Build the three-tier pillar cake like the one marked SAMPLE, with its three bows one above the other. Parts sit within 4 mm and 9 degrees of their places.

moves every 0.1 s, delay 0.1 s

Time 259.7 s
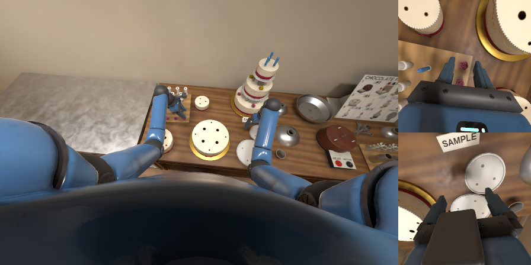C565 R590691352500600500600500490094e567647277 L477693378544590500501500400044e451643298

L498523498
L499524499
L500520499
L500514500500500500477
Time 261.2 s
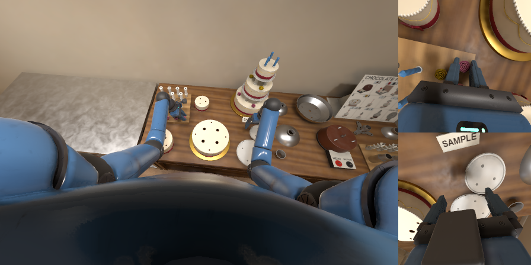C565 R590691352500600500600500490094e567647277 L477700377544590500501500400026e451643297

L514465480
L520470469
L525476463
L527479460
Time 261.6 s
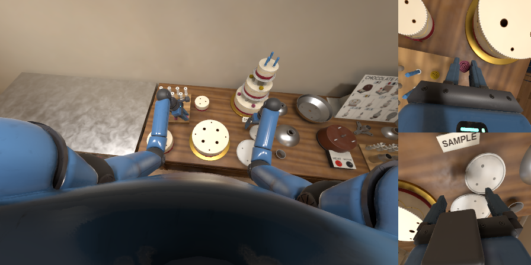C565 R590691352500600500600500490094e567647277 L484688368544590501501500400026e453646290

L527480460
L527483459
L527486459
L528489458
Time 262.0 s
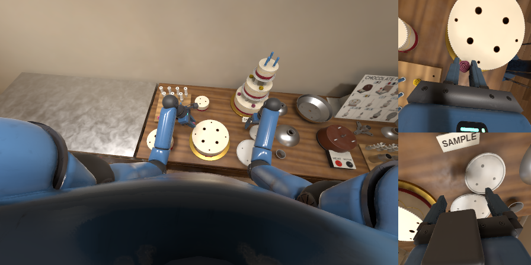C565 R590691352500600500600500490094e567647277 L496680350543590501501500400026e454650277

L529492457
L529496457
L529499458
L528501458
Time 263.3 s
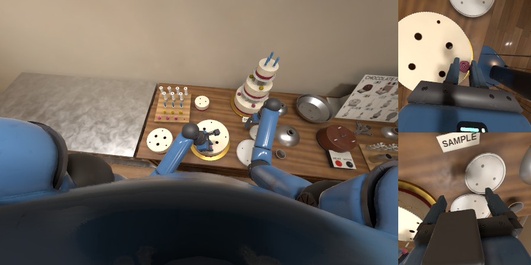C565 R590691352500600500600500490094e567647277 L519681315544590500501500400026e449653254

hold
L500505500
L500511500
L500513499
L500511499501500500500
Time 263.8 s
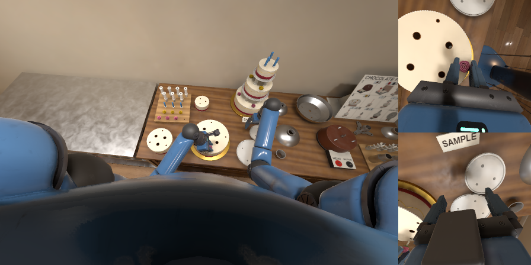C565 R590691352500600500600500490094e567647277 L520684315544590500501500400026e448653253

L500507500
hold
hold
hold
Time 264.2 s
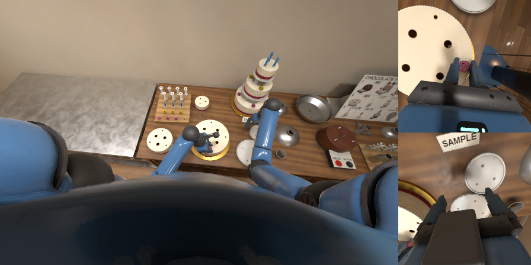C565 R590691352500600500600500490094e567647277 L520687315544590501501500400026e448653253

L500506500
L500512500500500500518
L500509499
hold
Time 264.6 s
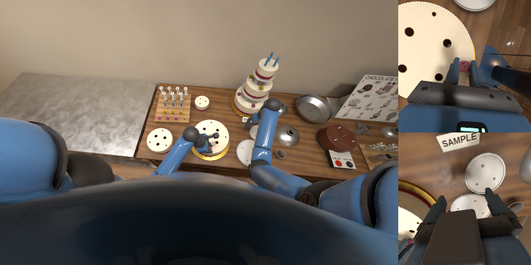C565 R590691352500600500600500490094e567647277 L520690315544590501501500400026e447653252

hold
hold
hold
L499498501
L495491506
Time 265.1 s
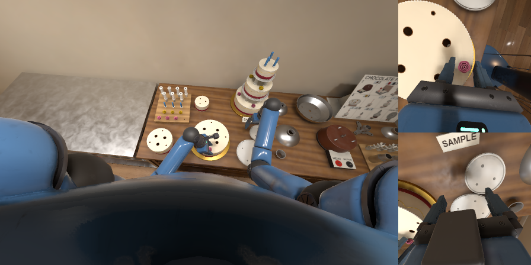C565 R590691352500600500600500490094e567647277 L519690315544590501501500400044e447653252

L489484513
L479487523
L470495532
R500500500 L467499537
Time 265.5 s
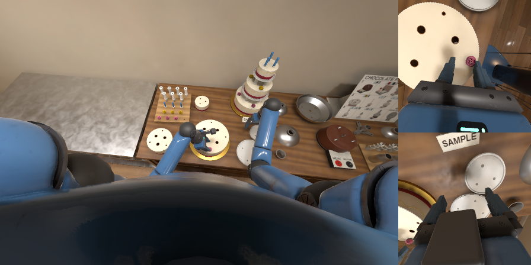C565 R590691352500600500600500490094e567647277 L514685321544590501501501400044e449653254

L466500538
L466500538
L467500538
L467501538
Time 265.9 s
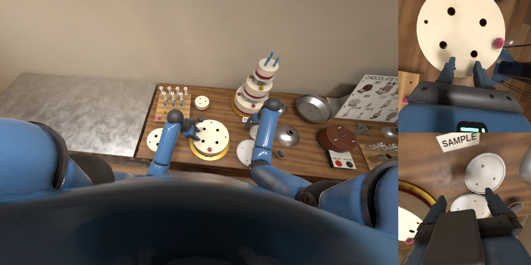C565 R590691352500600500600500490094e567647277 L499685337544590500501500400044e452653263

L466503537
L467507537
L468510537
L468513536
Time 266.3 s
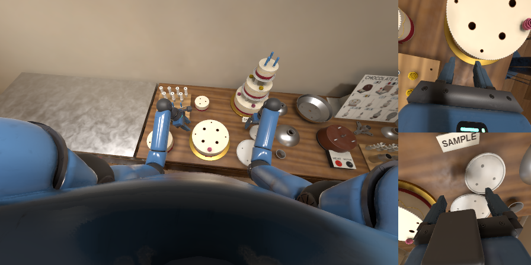C565 R590691352500600500600500490094e567647277 L485687354544590500501500400044e452651276

L468515535
L468517535
L470517533
L476513527
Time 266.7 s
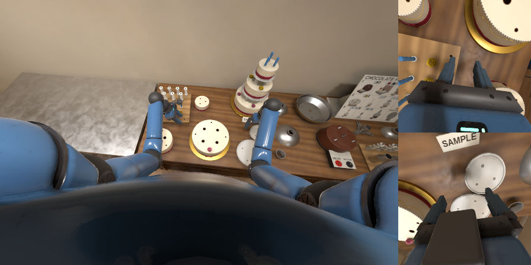C565 R590691352500600500600500490094e567647277 L470693369544590500500500400044e449647290

L482509519
L491504510
L497501503
hold
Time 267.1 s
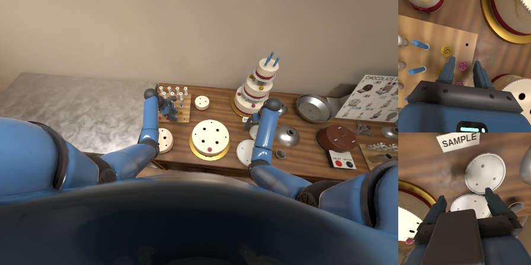C565 R590691352500600500600500490094e567647277 L462698378544590500500500400044e446642299

hold
hold
hold
hold
L501508499
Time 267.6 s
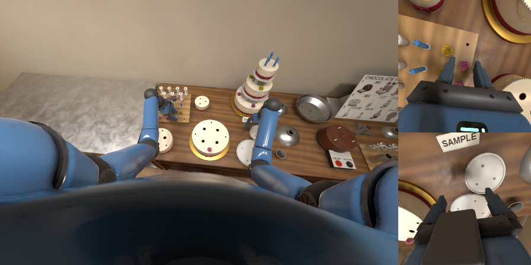C565 R590691352500600500600500490094e567647277 L462698378544590501501500400044e446643299

L501516499499500500500
L501517499
L500513500500500500477
L500508500
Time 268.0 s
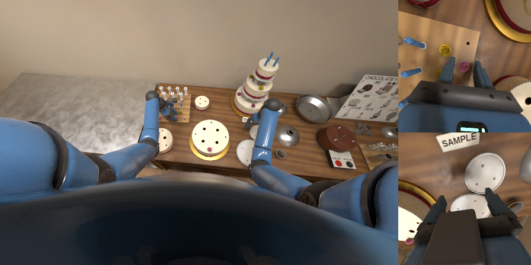C565 R590691352500600500600500490094e567647277 L463703378544590500501499400044e446642299

L500503500
hold
hold
hold
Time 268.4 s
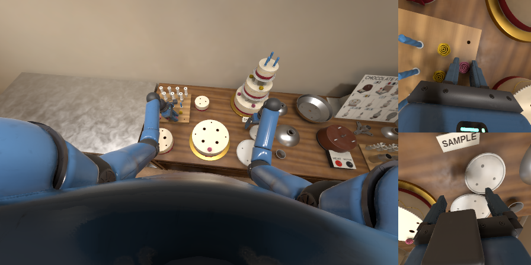C565 R590691352500600500600500490094e567647277 L463706378544590500501500400026e446642299

hold
hold
L500487500
L502474498
L512467492
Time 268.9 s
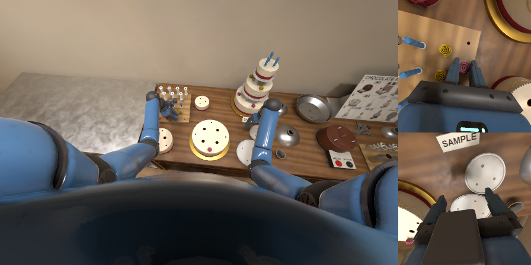C565 R590691352500600500600500490094e567647277 L463702378544590500501500400025e446642299

L524467486
L535473480
L542480476
L545483475
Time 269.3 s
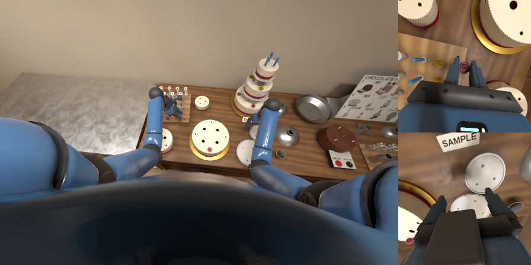C565 R590691352500600500600500490094e567647277 L474689371543590500501500400025e449645293

L545484475
L544485475
L544485475
L545488475
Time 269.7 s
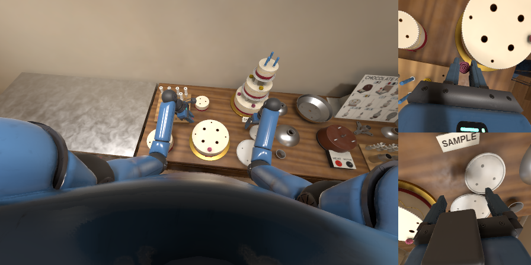C565 R590691352500600500600500490094e567647277 L494682361543590500501500400025e455648285

L546491475
L546495474
L546497474
L546498474
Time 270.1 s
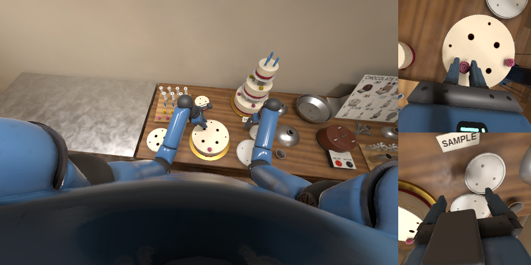C565 R590691352500600500600500490094e567647277 L517679348543590500501500400025e460650278

L546499474
L546500474
L543502476
L533507481
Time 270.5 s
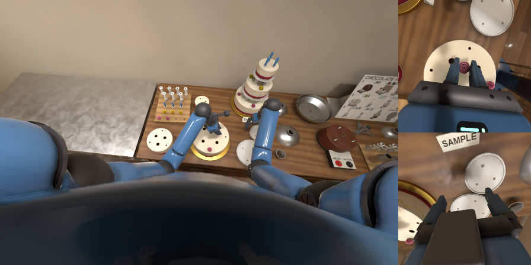C565 R590691352500600500600500490094e567647277 L537679337543590500501500400025e465650276

L521511488
L510508495
hold
L500500500
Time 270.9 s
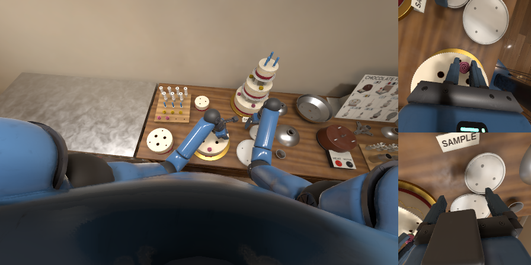C565 R590691352500600500600500490094e567647277 L543682334544590500501500400025e467649275

hold
hold
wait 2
L503500503
L506501506
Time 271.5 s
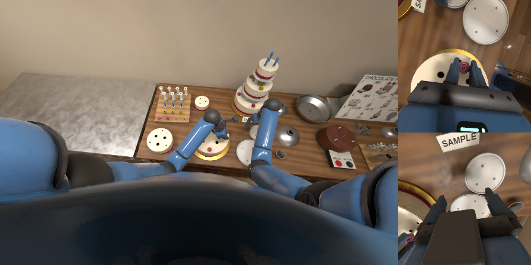C565 R590691352500600500600500490094e567647277 L543682334544590500501500400025e467649276

L507503507
L506505505
L503504502
L501503501
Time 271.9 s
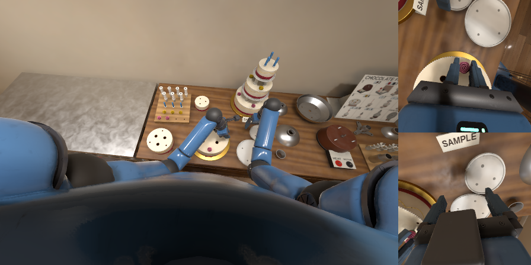C565 R590691352500600500600500490094e567647277 L546684336544590500501499400025e469648278

L500505500
L499507500
L499505499
hold
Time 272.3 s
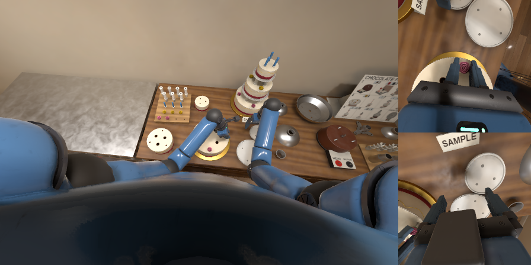C565 R590691352500600500600500490094e567647277 L546686337544590500501500400025e469649277

hold
L500507500
L500512500500500500518
L500509500
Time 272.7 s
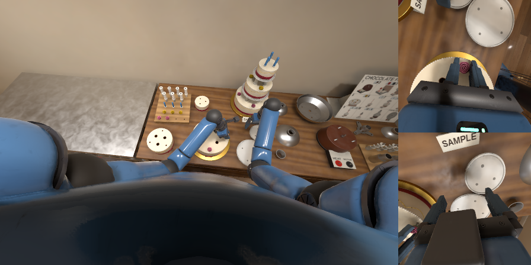C565 R590691352500600500600500490094e567647277 L546688337544590500501500400025e468649277

hold
hold
hold
hold
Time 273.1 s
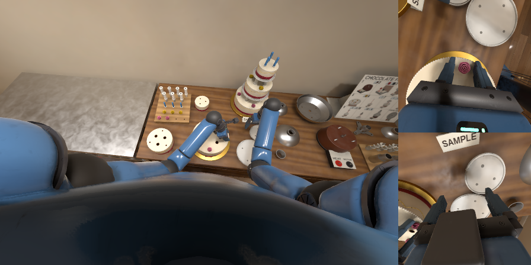C565 R590691352500600500600500490094e567647277 L546690337544590500501500400043e468649277

L499498500
L493491502
L484485506500499500500
L471488513
L460494518500498500500
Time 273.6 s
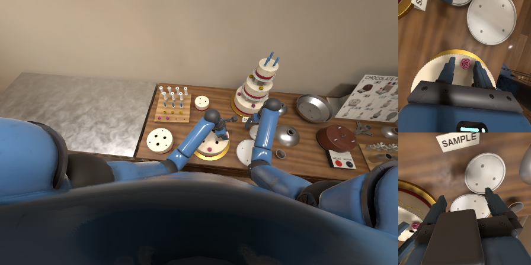C565 R590691352500600500600500490094e567647277 L541686339544590500501500400043e466649277

L455498520
L454500520500498500500
L454500520500498500500
L454500520501498501500
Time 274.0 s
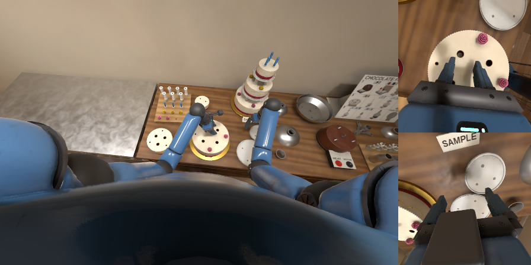C565 R590691352500600500600500490094e567647277 L521685347544590501504499400043e460650276

L455500520500498501500
L454500520500498500500
L454501520500498500500
L454502520500498501500
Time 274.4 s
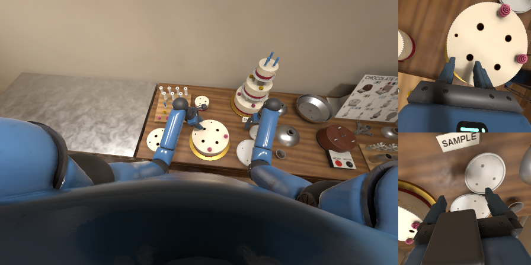C565 R590691352500600500600500490094e567647277 L500685356544590503507500400043e455650279

L455504520500498501500
L455507520
L455510520500498501500
L455512519
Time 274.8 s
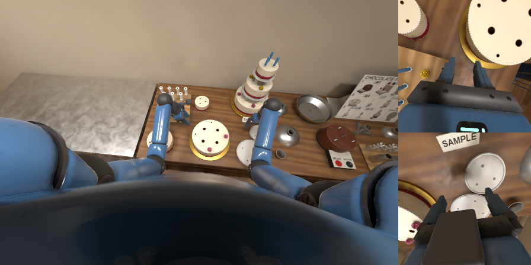C565 R590691352500600500600500490094e567647277 L480687365544590504510500400043e451648284

L456513519500498500500
L456514519501498500500
L457514519501498501500
L458513518500498501500
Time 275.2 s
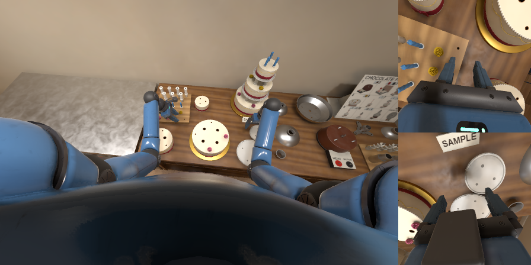C565 R590691352500600500600500490094e567647277 L461694373544590506513500401043e445646292

L466510515
L476507511500499500500
L487504505
hold
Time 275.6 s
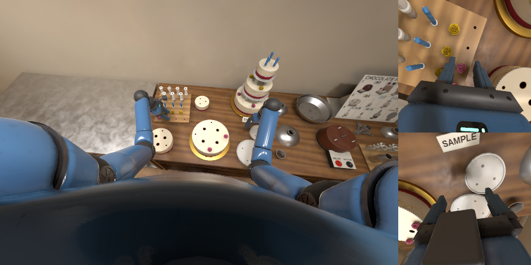C565 R590691352500600500600500490094e567647277 L448698379544590506514499401043e441642298

hold
hold
hold
hold
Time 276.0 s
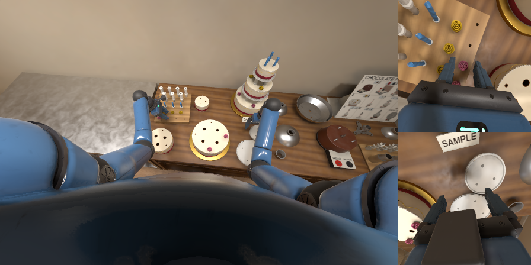C565 R590691352500600500600500490094e567647277 L447698379544590506514500401043e441643298

hold
L500508500
L501515500500499501500
L501516500
L500514500500500500477
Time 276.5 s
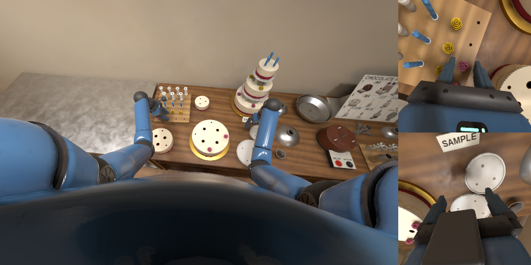C565 R590691352500600500600500490094e567647277 L448702379543590506515500401043e441642298

L499508500
L499503500
hold
hold
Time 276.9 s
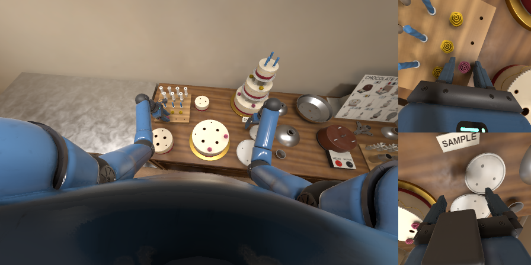C565 R590691352500600500600500490094e567647277 L447706379543590506515500401035e441642298

hold
hold
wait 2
L500488500
L503477498
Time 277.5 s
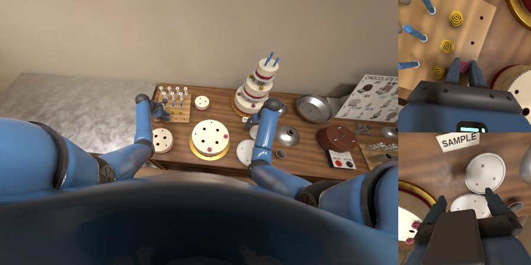C565 R590691352500600500600500490094e567647277 L447705379543590506515500401025e441642298

L513475490
L525478481
L533482475
L537485472
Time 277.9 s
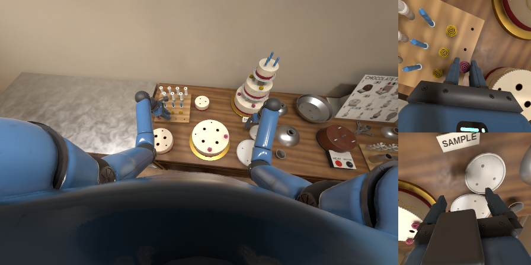C565 R590691352500600500600500490094e567647277 L453696375543590507515500401025e444645293

L538486472
L537486473
L537487472
L538487472
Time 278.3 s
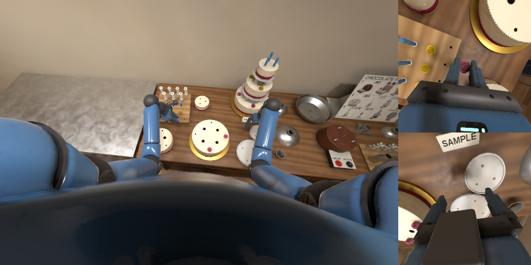C565 R590691352500600500600500490094e567647277 L469689363543590507515500401025e449650281

L538487473
L537487473
L537487472
L535489473
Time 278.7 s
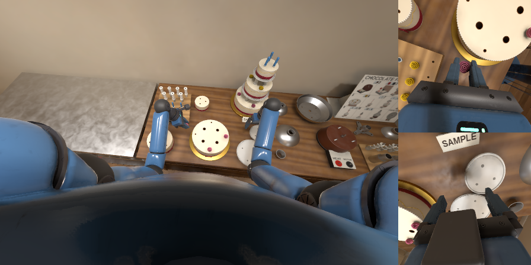C565 R590691352500600500600500490094e567647277 L488683350543590507515500401025e453652268

L527498480
L517505488
L508505494
L502502498
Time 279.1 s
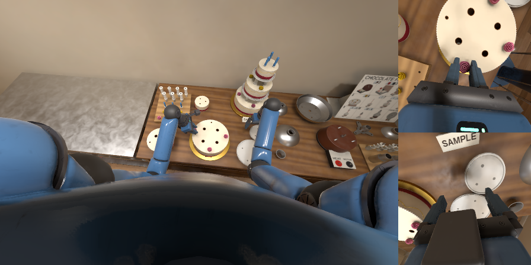C565 R590691352500600500600500490094e567647277 L498682342543590506515500401025e453652265

hold
hold
hold
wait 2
L500503500
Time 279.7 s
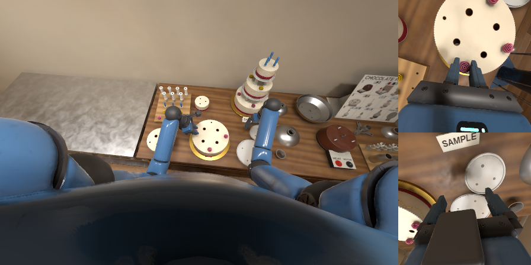C565 R590691352500600500600500490094e567647277 L498683342543590506515500401025e453652264

L500506500501501500500
L500508500
L500509499500500500500
L500507499
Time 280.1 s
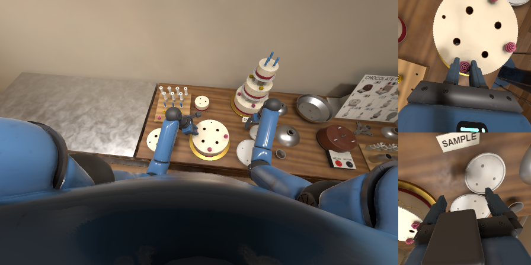C565 R590691352500600500600500490094e567647277 L498685342543590507514500401025e452653263

hold
hold
hold
L500506500
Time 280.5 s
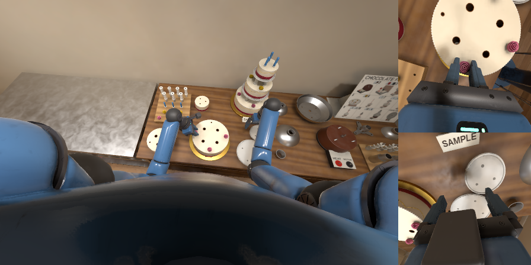C565 R590691352500600500600500490094e567647277 L498687342543590507514500401025e452653263

L500512500500500500519
L500509500
hold
hold
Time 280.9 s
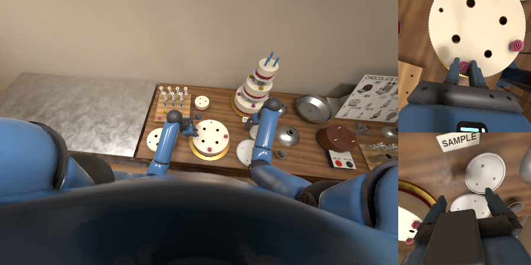C565 R590691352500600500600500490094e567647277 L498690342543590506514500401030e452653262

hold
hold
L498498500
L493491504
L485484509
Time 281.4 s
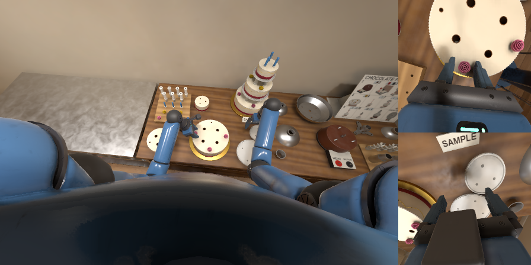C565 R590691352500600500600500490094e567647277 L498690342543590506514500401044e452653263

L472487517
L461495523
L456499526
L455500526
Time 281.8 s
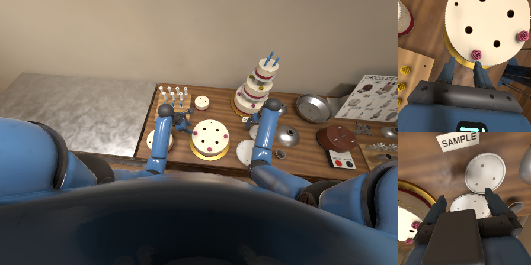C565 R590691352500600500600500490094e567647277 L484685350544590506514500401044e451652270

L455500525
L456501526
L456504526
L457508525
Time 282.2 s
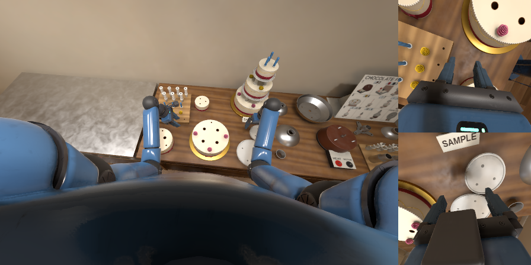C565 R590691352500600500600500490094e567647277 L467685360544590506514500401044e449650278

L457512525
L458515525
L459518524
L461518523
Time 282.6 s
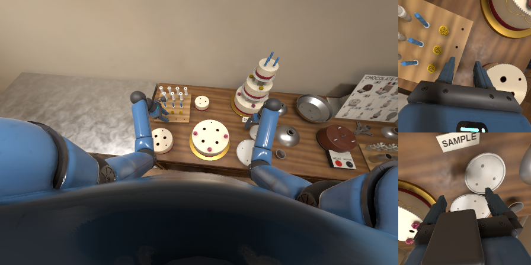C565 R590691352500600500600500490094e567647277 L448690371544590506514500401044e442646290

L467515518
L476511513
L488505507
hold
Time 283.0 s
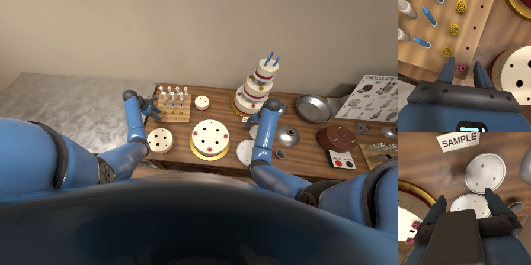C565 R590691352500600500600500490094e567647277 L433698379544590506514500401044e435640301

hold
L501500499
hold
hold
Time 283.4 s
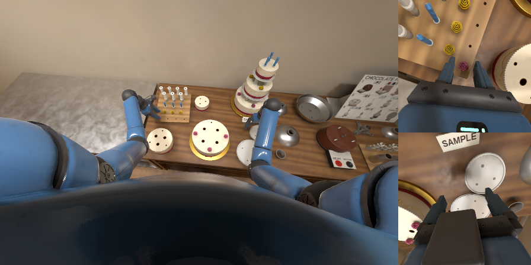C565 R590691352500600500600500490094e567647277 L433698379543590506514500401044e435640301

hold
L500508500
L499516499
L499517499
L499513500500500500477
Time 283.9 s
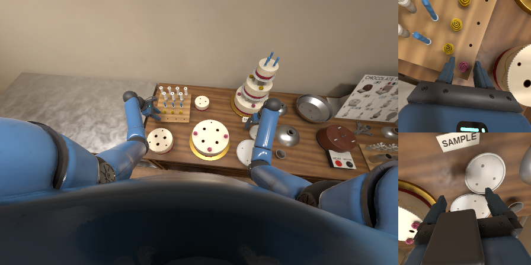C565 R590691352500600500600500490094e567647277 L432702379543590506514500401044e434640301

L500508500
L500504500
hold
hold
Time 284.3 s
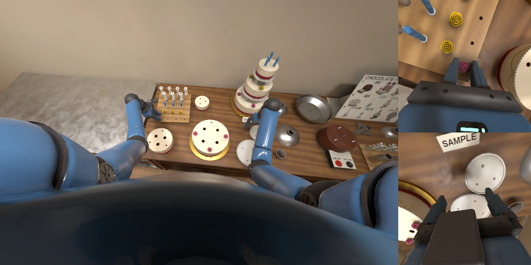C565 R590691352500600500600500490094e567647277 L432705379543590506514500401025e434639302

hold
L500499500500500500495
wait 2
L500487499
L504476499
